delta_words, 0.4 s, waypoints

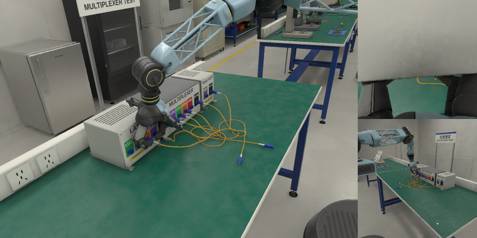R -129 528 852, -7 99 14, 62 -7 78, 23, tips 0 -24 157, 30 123 158, 0 22 159, -30 121 160. Camera 585, -3 46 89, 100 7 0

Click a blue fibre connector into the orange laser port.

R right 9 up 8 near 5 tipaway 0 open 1t500500501i500502498m500501500r500504496
